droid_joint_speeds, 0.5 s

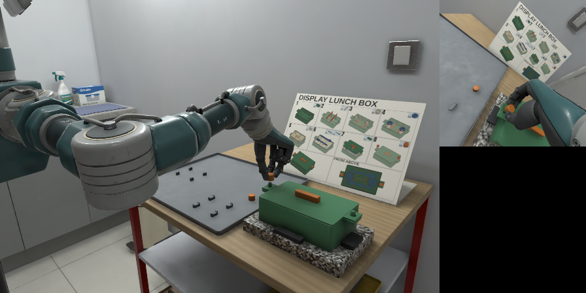R joints 104 101 -99 108 79 -59 17, 444 -486 132, 1 1 -100, 99 -13 1, 12, tips 15 33 124, 23 60 126, 6 61 125, -10 43 55, -22 41 51. Torso joints 664. Base. Camera -191 -855 434, 73 61 -30, 63 -78 -4

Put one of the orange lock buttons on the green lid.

[-0.04, 0.00, -0.04, 0.00, -0.03, 0.08, 0.02, 1.00, 0.000, 0.000, 0.000, 0.000, 0.000, 0.000, 0.000, 0.000, 0.000, 0.000, 0.000, 0.000, 0.000, 0.000, 0.000, 0.000, 0.000, 0.000, 0.000]
